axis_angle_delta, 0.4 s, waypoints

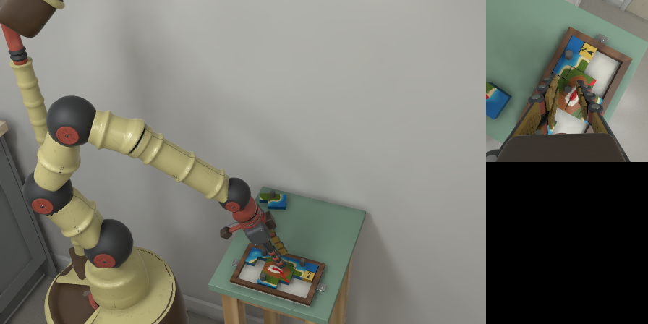R 442 -174 63, 38 -11 -92, -30 -95 -1, 30. Camera -56 -1113 1313, 30 70 -65, 90 -44 -5

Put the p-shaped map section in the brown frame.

position: 2.6 5.4 3.0; rotation: -0.01 0.01 1.00 9.1
